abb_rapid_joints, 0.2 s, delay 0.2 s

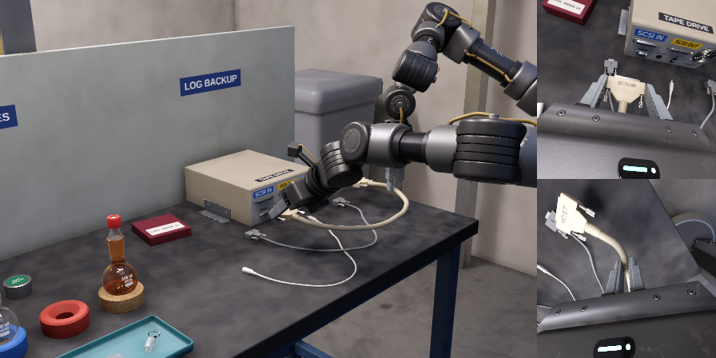R joints 125 25 -121 112 -65 24 -111, 491 -196 69, 0 1 -100, -96 -27 0, 10. L joints 102 11 -109 67 -31 6 108, 753 -19 80, 50 -56 -67, -74 -67 0, 63. Torso joints 549. Camera 760 1224 575, 2 -95 -32, -100 -2 -2
T_ROB_R: MoveAbsJ [125.2,25.0,-120.5,112.2,-64.6,23.8,-111.4], vmax, fine, tool0;
T_ROB_R: g_MoveTo 10.2;
T_ROB_L: MoveAbsJ [101.8,10.6,-109.0,66.8,-31.1,5.8,108.1], vmax, fine, tool0;
T_ROB_L: g_MoveTo 63.1;
Set_torso [549.2];

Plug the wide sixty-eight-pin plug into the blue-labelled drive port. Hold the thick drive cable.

T_ROB_R: MoveAbsJ [126.3,32.1,-125.5,109.5,-66.1,23.4,-125.5], vmax, fine, tool0;
T_ROB_R: g_MoveTo 6.2;
T_ROB_L: MoveAbsJ [100.7,1.5,-109.7,58.6,-31.9,4.0,111.8], vmax, fine, tool0;
T_ROB_L: g_MoveTo 53.5;
